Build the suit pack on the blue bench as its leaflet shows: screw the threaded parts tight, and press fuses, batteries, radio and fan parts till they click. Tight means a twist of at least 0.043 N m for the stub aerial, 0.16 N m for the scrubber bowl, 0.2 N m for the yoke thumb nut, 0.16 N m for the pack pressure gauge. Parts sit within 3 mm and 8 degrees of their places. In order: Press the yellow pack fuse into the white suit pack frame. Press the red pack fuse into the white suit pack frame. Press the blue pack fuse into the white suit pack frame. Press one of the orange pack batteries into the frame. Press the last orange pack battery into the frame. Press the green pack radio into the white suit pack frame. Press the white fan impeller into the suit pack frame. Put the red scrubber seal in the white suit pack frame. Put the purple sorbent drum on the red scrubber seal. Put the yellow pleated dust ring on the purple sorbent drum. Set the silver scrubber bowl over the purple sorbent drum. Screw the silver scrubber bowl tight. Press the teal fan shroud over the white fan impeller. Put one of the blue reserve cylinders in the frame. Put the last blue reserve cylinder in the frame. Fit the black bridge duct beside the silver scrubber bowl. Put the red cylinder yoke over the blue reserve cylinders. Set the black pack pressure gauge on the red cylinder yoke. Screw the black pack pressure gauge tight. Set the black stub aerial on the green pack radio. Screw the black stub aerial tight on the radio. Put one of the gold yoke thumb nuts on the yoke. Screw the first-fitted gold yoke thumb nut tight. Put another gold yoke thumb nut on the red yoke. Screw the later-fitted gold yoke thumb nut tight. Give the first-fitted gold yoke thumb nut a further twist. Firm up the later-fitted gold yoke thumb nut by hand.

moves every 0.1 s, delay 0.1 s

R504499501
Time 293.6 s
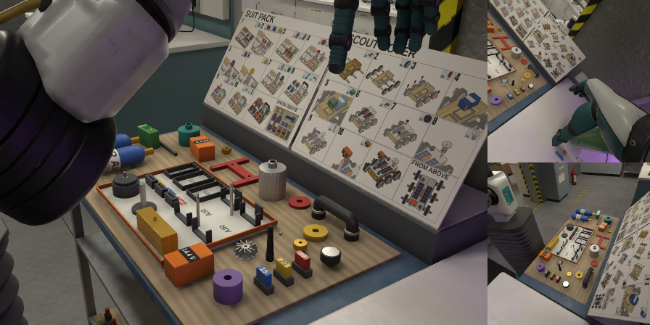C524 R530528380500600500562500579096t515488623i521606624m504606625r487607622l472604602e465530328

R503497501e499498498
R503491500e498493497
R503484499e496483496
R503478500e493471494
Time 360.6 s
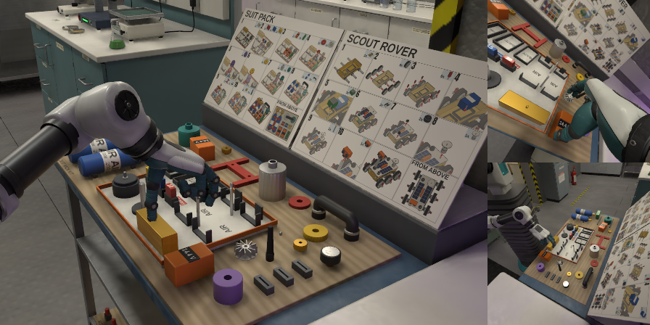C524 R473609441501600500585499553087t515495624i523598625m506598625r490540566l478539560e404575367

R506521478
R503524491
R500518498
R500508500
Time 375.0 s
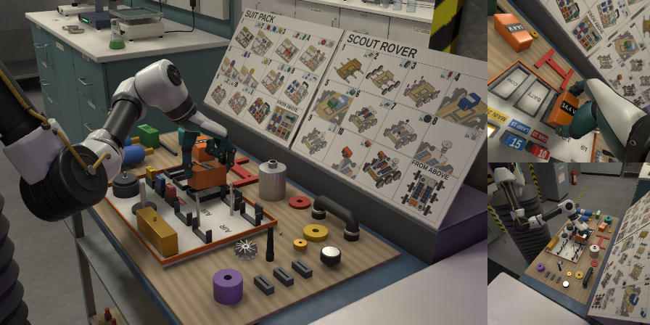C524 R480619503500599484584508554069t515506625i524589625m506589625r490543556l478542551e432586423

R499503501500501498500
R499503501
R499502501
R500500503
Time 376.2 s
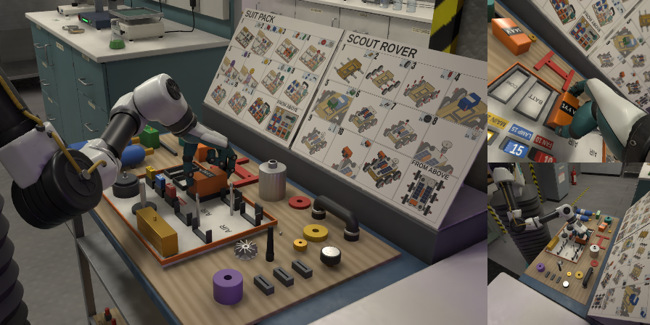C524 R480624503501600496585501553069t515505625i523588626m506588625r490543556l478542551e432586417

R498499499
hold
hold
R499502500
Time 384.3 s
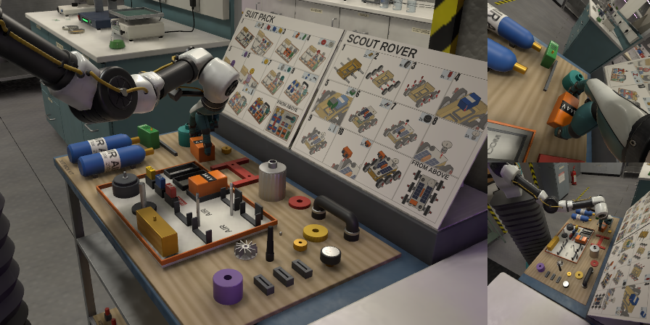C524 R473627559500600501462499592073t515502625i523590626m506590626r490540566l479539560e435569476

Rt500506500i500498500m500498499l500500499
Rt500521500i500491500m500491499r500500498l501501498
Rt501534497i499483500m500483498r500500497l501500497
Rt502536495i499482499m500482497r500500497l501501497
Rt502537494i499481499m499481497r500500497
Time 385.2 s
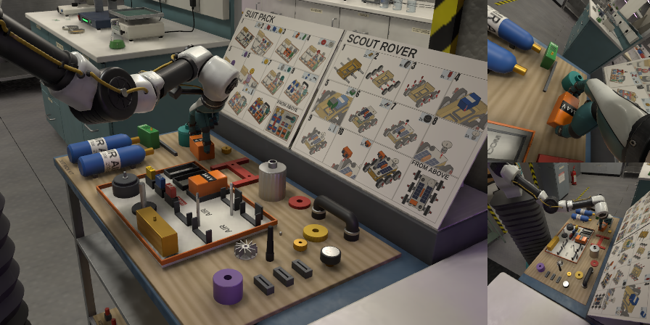C524 R473626559500600500462499592069t515505625i524589626m506589625r490540560l479540555e435569475

R499480499m500481497r500501497l500501498
hold
hold
Rr500501499l500501499
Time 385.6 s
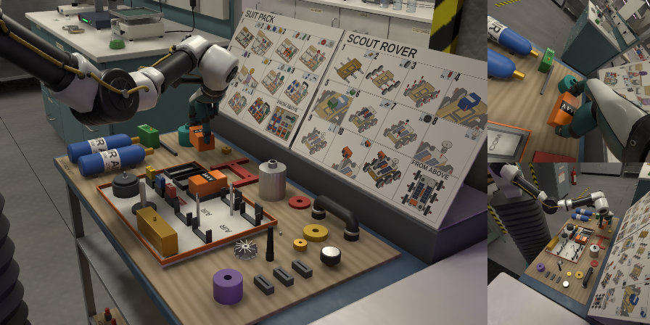C524 R473620558500600500462499592069t515505625i524589626m507589625r490541557l478541552e436570474

hold
hold
R498491490499510499500r500501499l500501499
R497484481498520497500
R496485473498526497500
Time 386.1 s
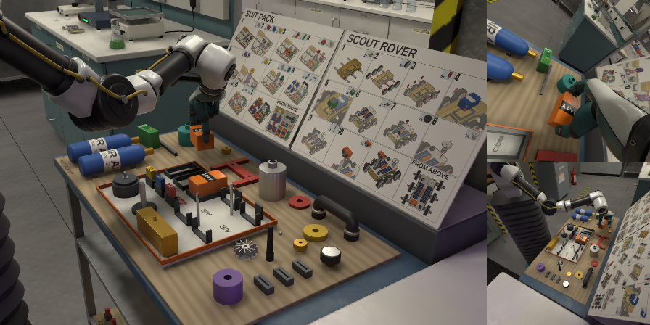C524 R473618556501600499471501596069t515505625i524589626m507589625r490542556l478542551e436572472

R496490469499530497500
R496496466499532497500
R496498467498531497500
R496498467497532497500
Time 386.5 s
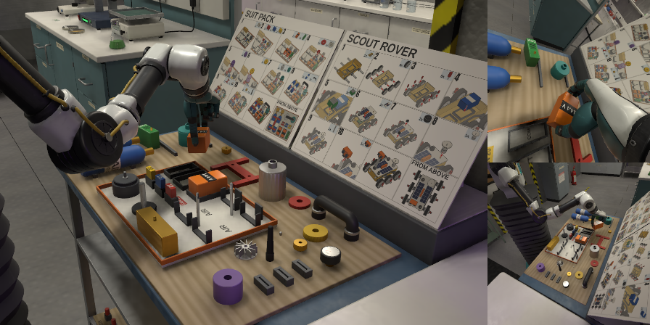C524 R472615543504600497514503599069t515505625i524589626m507589625r490542556l478542551e432583454

R496498467497532497500
R496498467496532498500
R497499466496532498500
R497502468496531498500
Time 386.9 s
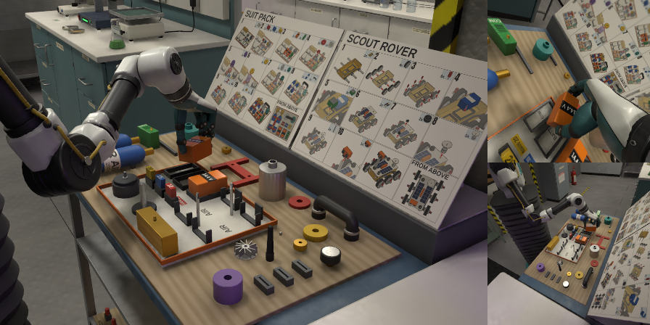C524 R471615526504599489563506578069t515505625i524589626m507589625r490542556l478542551e422590443

R498507470496530499500
R498508479496523499500
R498506490
R499502498499503500500
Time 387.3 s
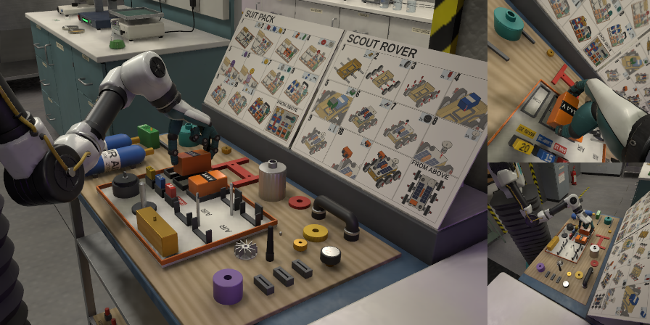C524 R470618517502599485584507554069t515505625i524589626m507589625r490542556l478542551e418592442

R499500500
hold
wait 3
R499498501
hold
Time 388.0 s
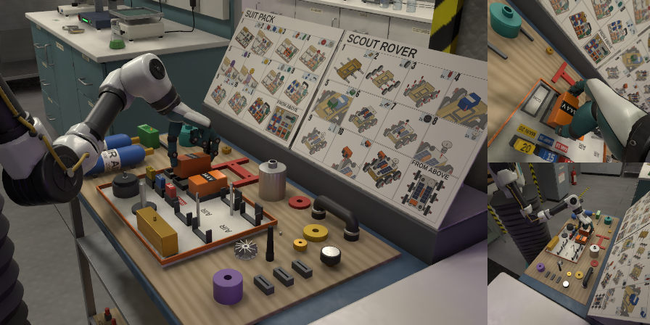C524 R470619517501599484584507553069t515505625i524589626m507589625r490542556l478542551e417593442

R499498501
hold
hold
Rt503536494i498481499r499501500
hold
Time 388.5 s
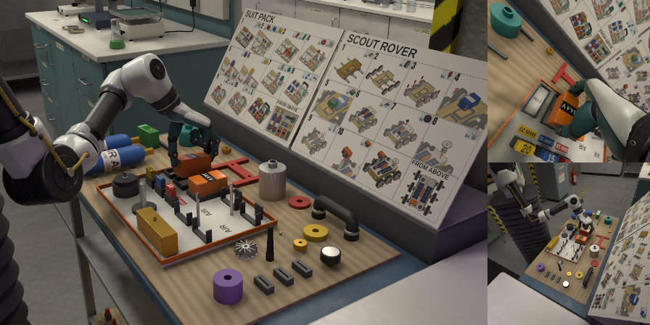C524 R471619517501599484584507553069t515505625i524589626m507589625r490542556l478542551e417593442

R499500500
R499503500500499499500
R499504500
R499502500
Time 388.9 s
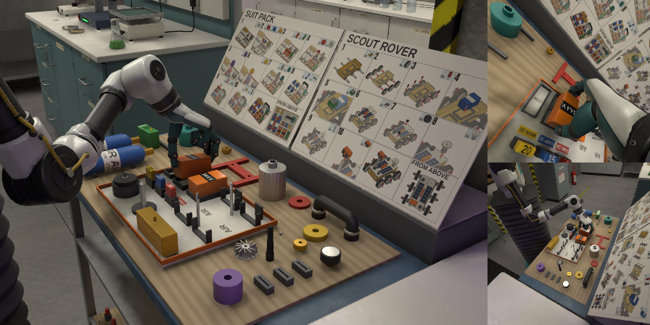C524 R471620517502599484584507554069t516505625i523589626m506589625r490543556l478542551e417593442

R499499503
R500498505
R500499504
R500500501502500500500
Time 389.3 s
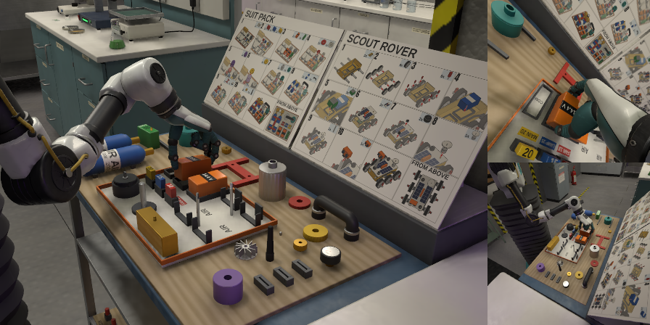C524 R471622518502599484584507554069t516505625i523589626m506589625r490543556l478542551e416593443

R499501499506500500500
R499503496509500500500
R499504494510500500500
R499503494509501500500
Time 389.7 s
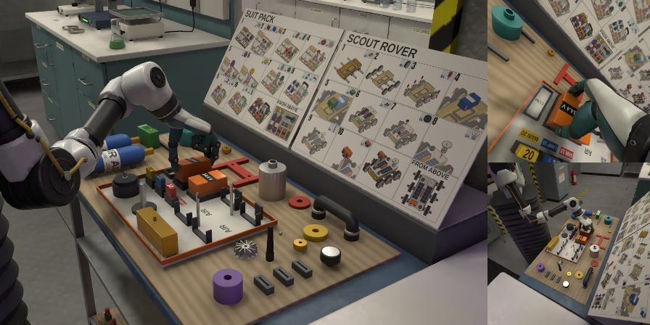C524 R471623518502600491584503554069t515504624i523588626m506588625r490543556l478542551e417593438

R498500496506501500500
R498498498502500500500
Rt501537495i499482499
hold
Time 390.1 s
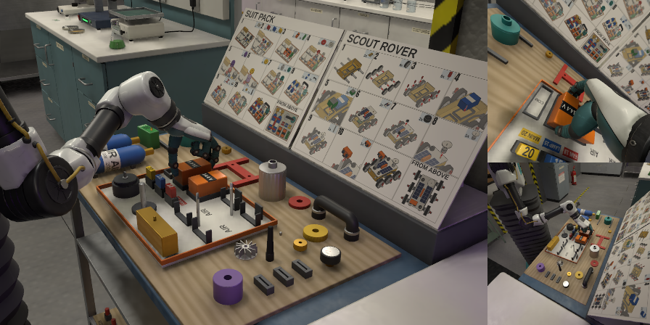C524 R471624517502600500584498554069t516504625i523588626m506588625r490543556l478542551e418593431

R499499500
R499502500
R499506499
R499508499
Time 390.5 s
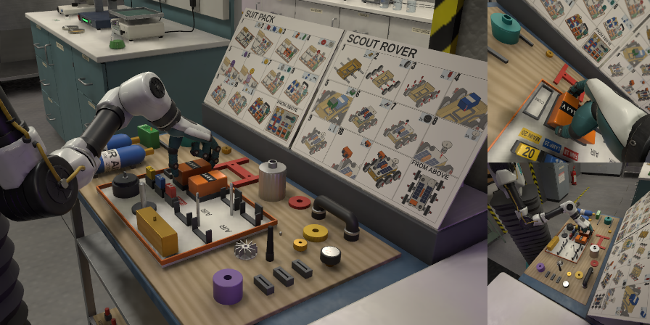C524 R471625517502600500584499554069t515504625i523588626m506588625r490543556l478542551e418593431

R499510499
R499511499
hold
hold
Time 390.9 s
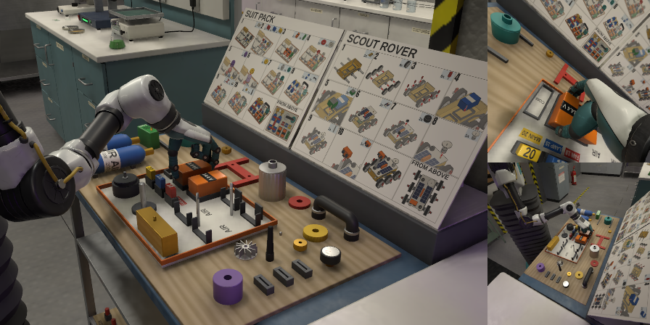C524 R471626517502600501584498554069t515504624i523588626m506588625r490543556l478542551e417593431

R499504499
R498499499
R498496499
R498494499
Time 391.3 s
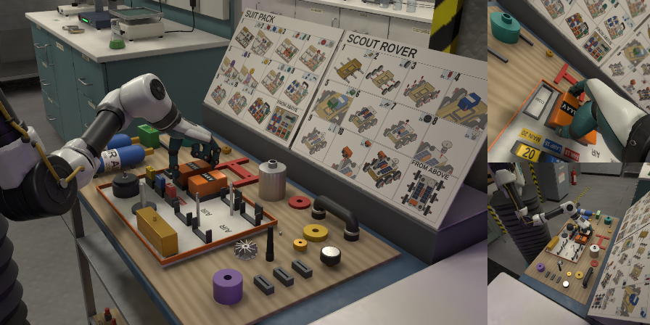C524 R471625517501600500584499554069t515505624i523588626m506588625r490543556l478542551e418593431

hold
hold
Rt501528498i499486500m500486498
Rt500509500i500495500m500495499
R499495500t500499500i500501500m500501500
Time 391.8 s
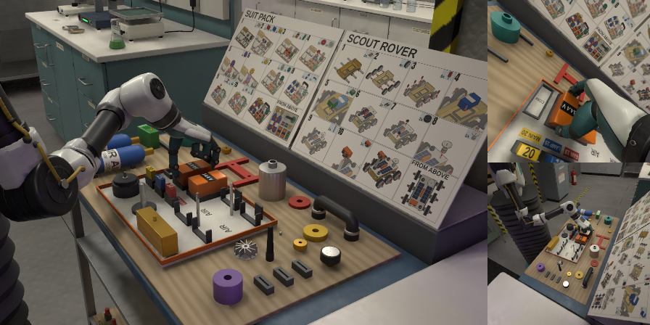C524 R471625517501600499584499554070t515504625i524590626m507590625r490543556l478542551e417593431

Rt500496500i500503500m500503500
Rt500495500i500504500m500504500
Rt500492500i500508500m500507500r500498503l501498503
Rt500495500i500505500m500505500r500498506l501497504
Rt500498500i500502500r500499504l500499504
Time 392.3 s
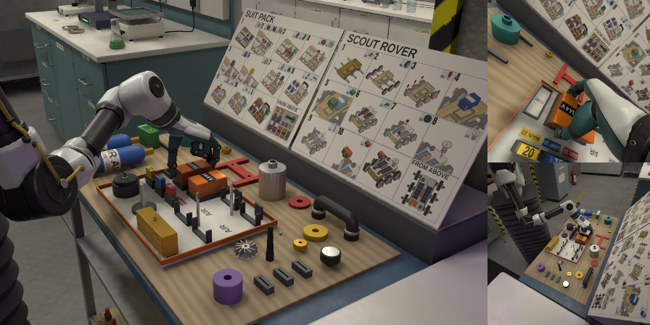C524 R471624517502600500584499554085t515497625i524597626m507596626r490542558l478541552e418593431

R499499500r500500502l501498503
R499496500t500501500r500500502l501498503
R499492500l501499503
R499485500r500500502
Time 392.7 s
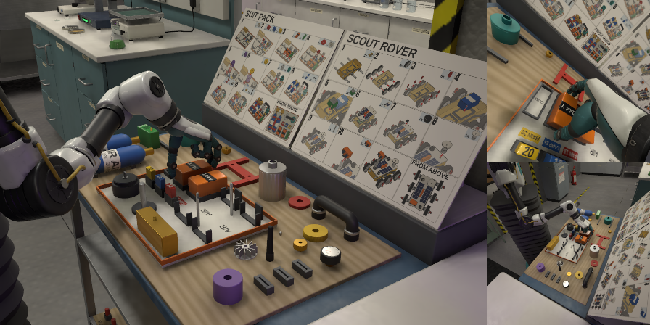C524 R471624517502600500584499554086t515496625i524597626m507597626r490541561l479539556e418593431

R499481500r500500502
R499486500r500500502l500500501
Rr500500502l500500501
R499498501l500500501
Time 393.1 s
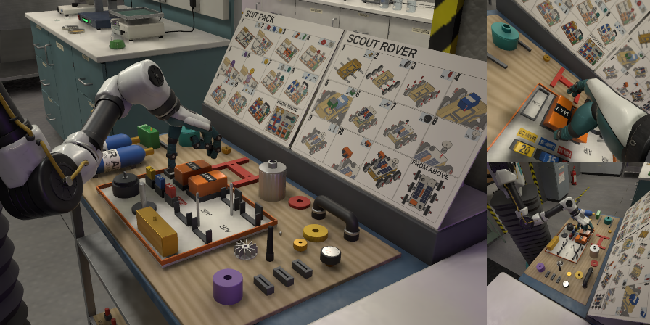C524 R471618516502600500584499554085t515497625i524597626m507597625r490541565l479539559e420592432

R499498501r500499501
hold
hold
R493486511500490500500t500503500m500499500
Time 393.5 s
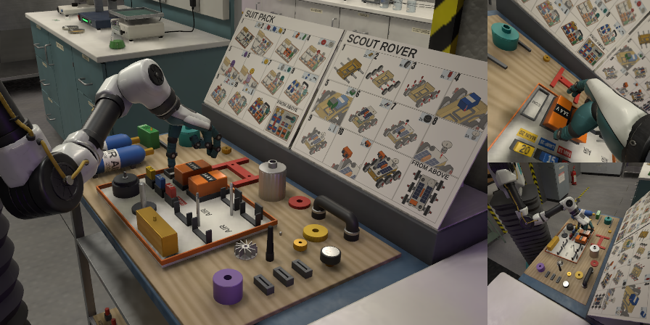C524 R471618517502600500584499554085t515497625i524597626m507597625r490540566l478539559e420592432

R486476522500479500500t500513501i500495501m499493500r500501498l501501499
R481480532500473500500t500505501i500498500m500497500r500501500l501500500
R479493536500471501500t500514501i499492501m500492500r500500498l500501498
R478498539500470501500t500493499i500501499m500503500r500500501l500500501
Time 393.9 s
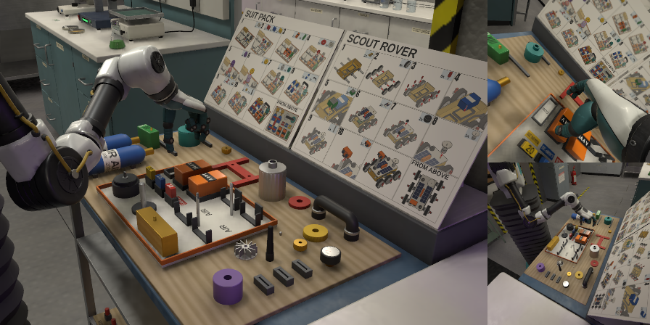C524 R464611529501600500559499580071t515506626i524593626m506592626r490541565l479539559e420592440

R478499538500470500500
R477498539500470500500
R477498538501470500500
R477498538501470501500
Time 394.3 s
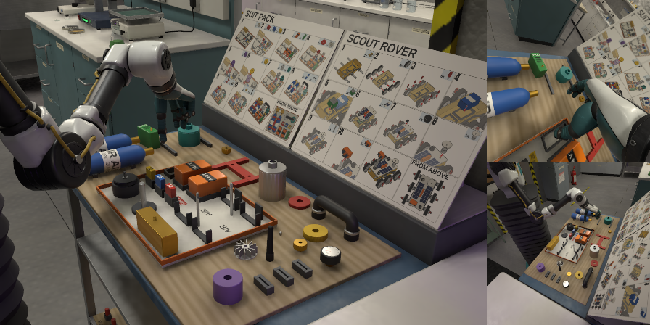C524 R456611543501600500525500597081t515499625i524595625m506595626r490541566l479539560e418590451

R477499538500470501500
R477499539500470500500
R477498538500470500500
R477498537500470500500
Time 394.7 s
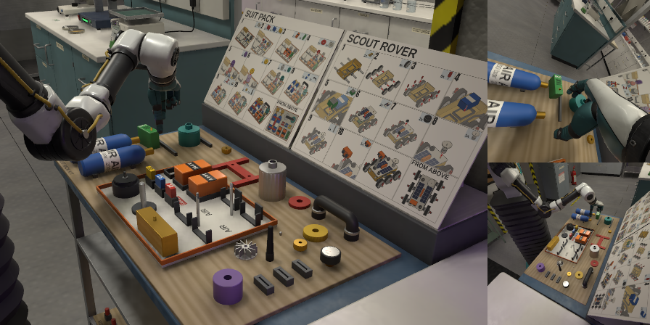C524 R445612562500600500475500597082t515498625i524595625m506595626r490541566l479539560e417582472

R478499537500471500500
R480503533501473500500
R483507527501477500500
R490506515501486500500
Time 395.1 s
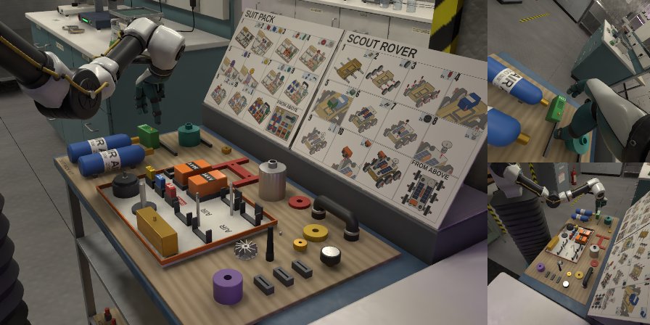C524 R437613575500600500442500581082t515498625i524595625m506595626r490541566l479539560e417571486

R496503504
R499501498
hold
hold
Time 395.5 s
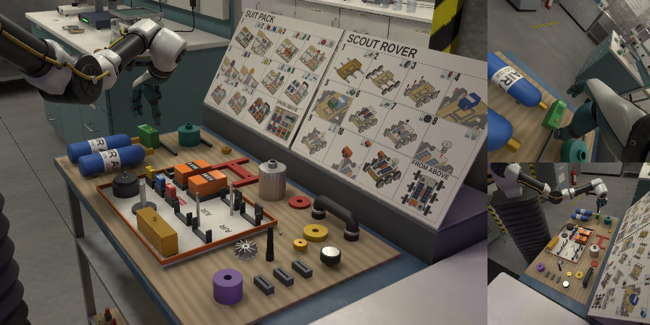C524 R436615578500600500436500577082t515498625i524595625m506595626r490541566l479539560e417566491

R499499499
hold
hold
hold
hold
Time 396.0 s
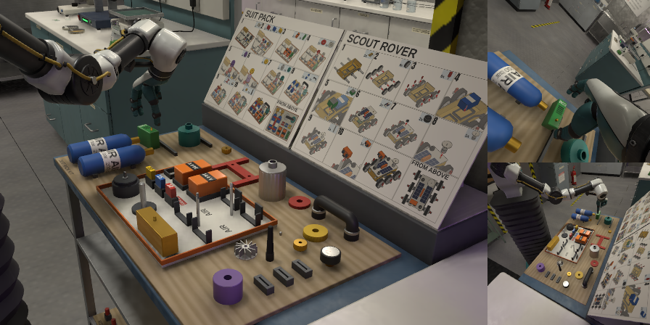C524 R436615578500600500436500577082t515498625i524595625m506595626r490541566l479539560e417566491

hold
R499498498
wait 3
R498505498500501500500
R497512497500502500500
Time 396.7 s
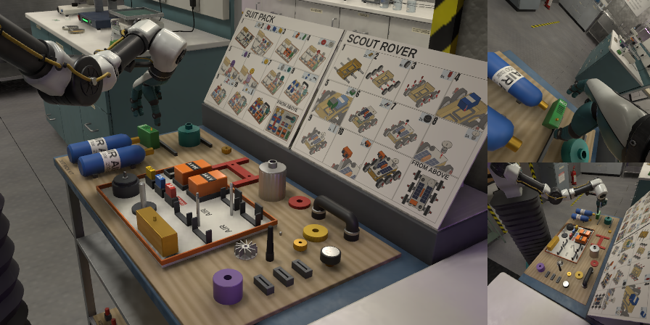C524 R436615577500600500436500577082t515498625i524595625m506595626r490541566l479539560e417566491

R497516497
R498516498
R499512499
R499508499
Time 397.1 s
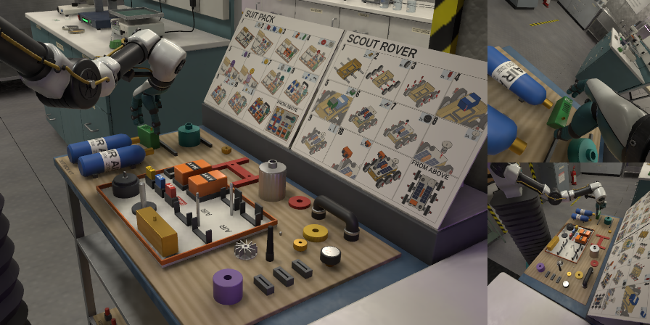C524 R436622577500600500437500578082t515498625i524595625m506595626r490541566l479539560e416567490

R499503499
hold
hold
Rt500504500i500495500m500495500
hold
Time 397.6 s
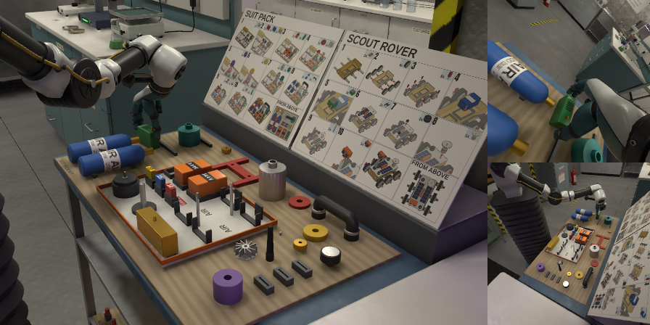C524 R436625577500600500437500578082t515498625i524595625m506595626r490541566l479539560e416567490

Rt500504500i500495500m500495500
Rt500504500i500495500m500495500
Rt500504500i500495500m500495500
Rt500504500i500495500m500495500
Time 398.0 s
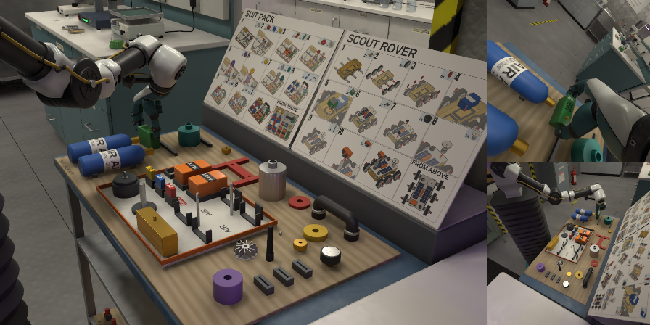C524 R436625577500600500437500578069t515504625i524588625m506588626r490541566l479539560e416567490

Rt500499500i500499500m500499500
Rt500513500i500494500m500494499r500500499l500500499
Rt501527498i499487500m500488498r500500497l500500497
Rt502538494i499482499m500483497l501500497
R499496499m500483496r500500497
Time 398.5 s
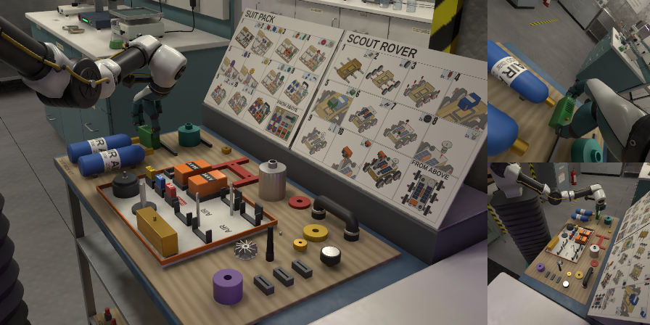C524 R436625577500600500437500578065t515506625i524586625m506586625r490541564l478539558e416567490

R499493499t503538493i498480498m499481496r500500497l501501498
R499486500m499481496l501501498
R498478499r500500497l500500498
R504477494500507500500t502537493l500500498
